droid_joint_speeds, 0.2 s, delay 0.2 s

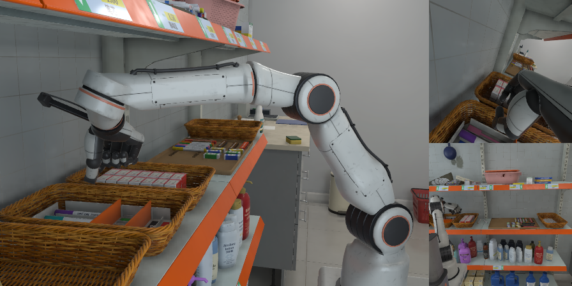R joints -30 28 66 -89 114 83, 704 140 88, 33 -17 -93, 7 -98 21, 3, tips 24 49 154, 25 85 157, 9 62 105, -14 57 94, -30 55 85. Torso joints 404. Base. Camera 227 1009 357, 22 -96 -19, -97 -23 1

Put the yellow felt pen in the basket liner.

[0.37, -0.28, 0.34, 0.18, -0.39, 0.01, 0.98, 0.000, 0.000, 0.000, 0.000, 0.000, 0.000, 0.000, 0.000, 0.000, 0.000, 0.000, 0.000, 0.000, 0.000, 0.000, 0.000, 0.000, 0.000, 0.00]
